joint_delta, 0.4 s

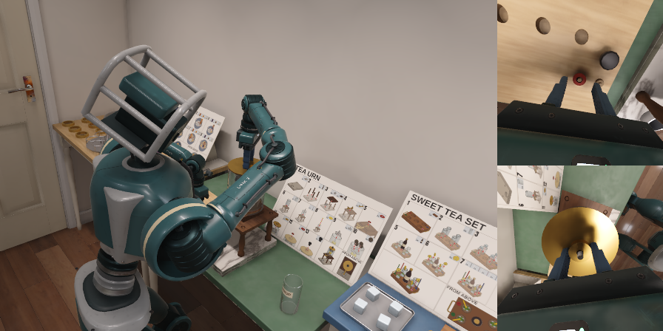R joints 112 -11 -87 62 110 -98 123, 423 131 347, 0 1 -100, -74 -67 0, 39. L joints 89 80 -116 127 -107 69 62, 316 330 62, 0 0 -100, 21 -98 0, 47. Torso joints 356. Base. Camera -192 -808 907, 49 74 -45, 85 -52 7

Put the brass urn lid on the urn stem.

R499501499502500501501513 L500500500500500500500494
